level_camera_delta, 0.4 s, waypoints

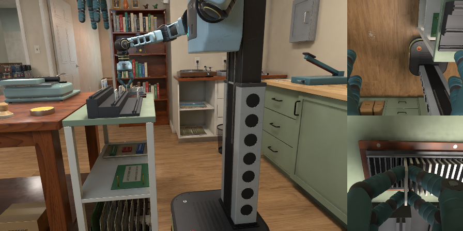R -272 136 1297, 3 100 0, 99 -3 13, 0, tips 19 -5 130, 19 8 131, -19 7 131, -19 -6 130. L -215 -109 676, 0 100 0, -10 0 99, 112, tips 19 66 131, 19 -66 131, -19 -66 131, -19 66 131. Base. Camera 1005, -1 24 97, 100 2 0

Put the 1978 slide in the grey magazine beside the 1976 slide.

R499490495500500500507t500494500i500506500m500506500r500495500 L500500500500500500500 B500500500
